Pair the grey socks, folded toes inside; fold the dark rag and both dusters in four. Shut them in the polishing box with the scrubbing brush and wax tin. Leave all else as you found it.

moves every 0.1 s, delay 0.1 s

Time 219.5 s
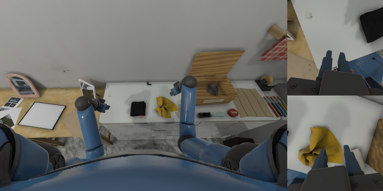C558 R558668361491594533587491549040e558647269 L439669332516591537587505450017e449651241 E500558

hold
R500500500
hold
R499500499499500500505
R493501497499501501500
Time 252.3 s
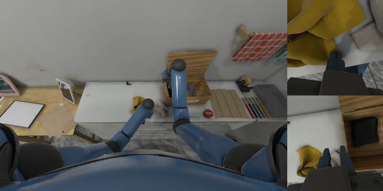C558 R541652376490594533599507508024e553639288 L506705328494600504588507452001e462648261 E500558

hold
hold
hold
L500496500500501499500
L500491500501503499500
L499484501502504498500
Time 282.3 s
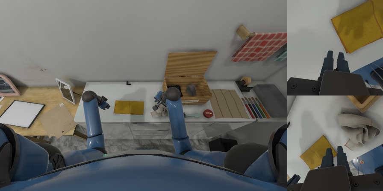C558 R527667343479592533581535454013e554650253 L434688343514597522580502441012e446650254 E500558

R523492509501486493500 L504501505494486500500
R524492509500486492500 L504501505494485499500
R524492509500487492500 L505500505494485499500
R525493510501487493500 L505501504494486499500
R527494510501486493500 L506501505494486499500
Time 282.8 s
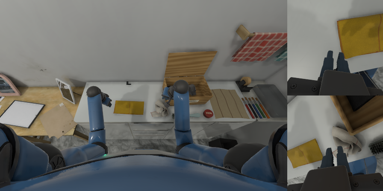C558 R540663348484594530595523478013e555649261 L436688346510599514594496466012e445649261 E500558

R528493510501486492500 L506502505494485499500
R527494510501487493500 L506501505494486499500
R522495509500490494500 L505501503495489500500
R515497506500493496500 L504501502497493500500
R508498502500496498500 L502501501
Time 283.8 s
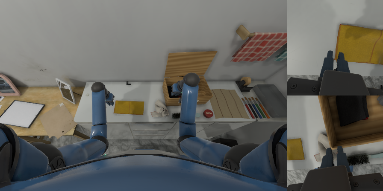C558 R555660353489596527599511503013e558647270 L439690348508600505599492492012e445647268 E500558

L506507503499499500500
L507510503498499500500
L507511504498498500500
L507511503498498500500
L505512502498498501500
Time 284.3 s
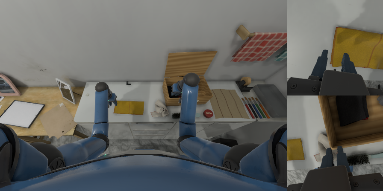C558 R555660353489596527599511503013e558647270 L443695350508600502600492495034e446647270 E500558

L503513501498498501500
L501514500
L500513500
L500510500
L500507500
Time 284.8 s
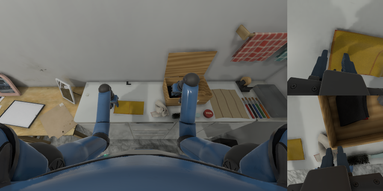C558 R555660353489596527599511503013e558647270 L444702351507600500600493497034e446647271 E500558

hold
hold
hold
L500501499
L500503499
L500504500
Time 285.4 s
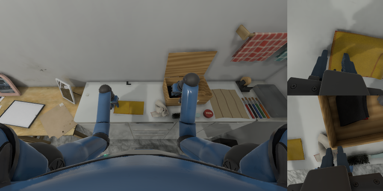C558 R555660353489596527599511503013e558647270 L444703351507600500600493497034e446647271 E500558

L500504500
L500504500500499500500
L500504499
L500500500500500500500
hold
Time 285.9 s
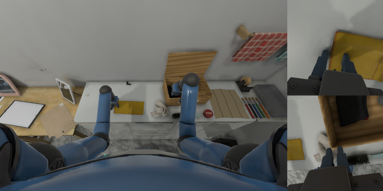C558 R555660353489596527599511503013e558647270 L444705351507600500600493498034e446647271 E500558

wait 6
L500501500
hold
hold
L500502500500500500496
hold
hold
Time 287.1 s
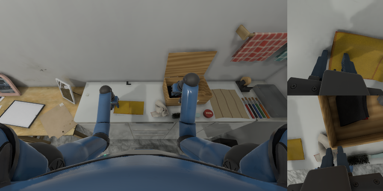C558 R555660353489596527599511503013e558647270 L444705351507600500600493498034e446647271 E500558

L500501500500500499496
hold
L501501500500500500496
hold
L500501500500500500496
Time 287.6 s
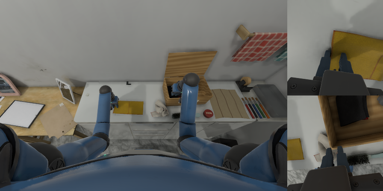C558 R555660353489596527599511503013e558647270 L444705351507600500600493498023e446647271 E500558

hold
L500501500500500500496
hold
L500502499500500500496
hold
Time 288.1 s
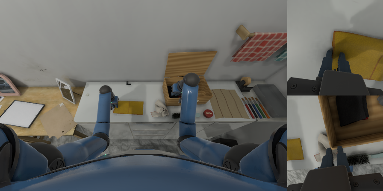C558 R555660353489596527599511503013e558647270 L444705351507600500600493498017e446647271 E500558

L501502499500500500496
hold
L500502499499500500497
hold
hold
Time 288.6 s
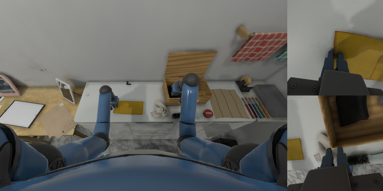C558 R555660354489596527599511503013e558647270 L444705351507600500600493498010e446647271 E500558

hold
L500503499500500500497
L500503499500500500506
L501504499500500500506
hold
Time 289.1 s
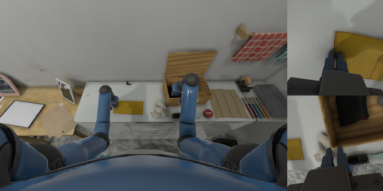C558 R555660354489596527599511503013e558647271 L444705351507600500600493498008e446647271 E500558

hold
hold
L500504499
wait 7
L500504499499500500492
hold
hold
L500504499500500500497
hold
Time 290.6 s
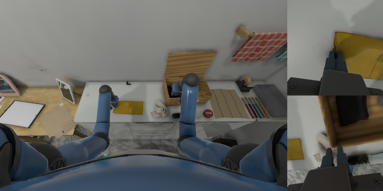C558 R555660354489596527599511503013e558647271 L444704351508600500600492498005e446647272 E500558

L498508498499500501497
hold
hold
hold
hold
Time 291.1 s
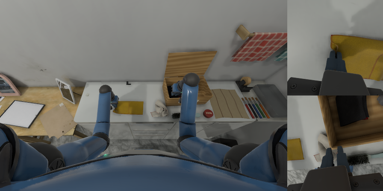C558 R555660353489596527599511503013e558647270 L444704351507600500600493498002e446647271 E500558

L499506498499500500500
hold
hold
L500500499500500501500
L501499498501501501500
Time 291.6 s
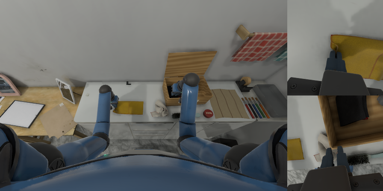C558 R555660354489596527599511503013e558647271 L444704351508600500600492498002e446646272 E500558

L503495498501501501500
L506489499501501501500
L508486499502501502500
L509485499502501503500
L510484499503500504500
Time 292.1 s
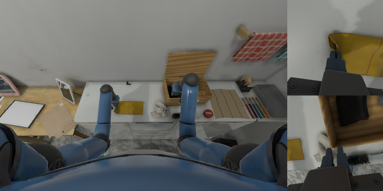C558 R555660353489596527599511503013e558647270 L447700350505600503600495496002e447647269 E500558

L512484500503500505500
L513484500503500505500
L514485499502500504500
L515487499502499505500
L517488500503499506500
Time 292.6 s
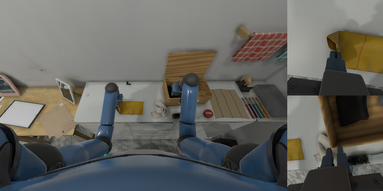C558 R555660353489596527599511503013e558647270 L453691350497600508600504496002e450648267 E500558

L518489499503500506500
L519491499502500506500
L519493499502499506500
L519493499502499506500
L519494499502499506500
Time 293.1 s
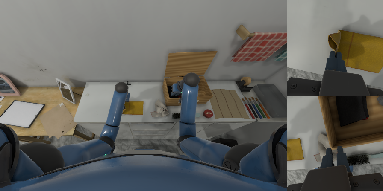C558 R555660353489596527599511503013e558647270 L463686350485598512599515498002e454648267 E500558

L520496500502499506500
L520499500501499506500
L520501500499500507500
L520504499498500507500
L519505499499499507500
